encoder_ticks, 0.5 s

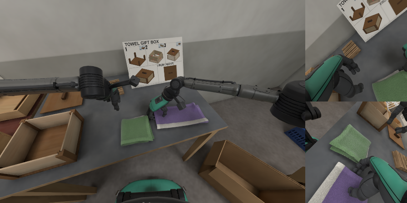R joints 86 39 -97 96 101 -55 -47, 456 -52 20, 1 -13 -99, -11 99 -13, 43, tips 15 18 124, 24 75 125, 6 76 125, -10 40 66, -21 39 60. L joints 106 54 -102 132 53 -85 95, 447 141 142, -1 0 -100, -97 -24 1, 32, tips 15 -24 124, 24 -70 126, 7 -70 125, -10 -41 66, -21 -39 60. Torso joints 238. Base. Head -3 40. Camera 141 -4 489, 67 -3 -74, -4 -100 1
3030,2495,948,3139,3200,1417,1516,43,15,18,124,24,75,125,6,76,125,-10,40,66,-21,39,60,3253,2663,888,3547,2656,1081,3127,32,15,-24,124,24,-70,126,7,-70,125,-10,-41,66,-21,-39,60,238,0,0,2048,2019,2504

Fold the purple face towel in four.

3020,2492,947,3130,3197,1423,1508,37,15,22,124,24,72,126,6,72,126,-10,40,66,-21,39,60,3253,2663,888,3546,2656,1082,3127,32,15,-23,124,24,-70,126,7,-70,125,-10,-41,66,-21,-39,59,238,0,0,2048,2019,2504
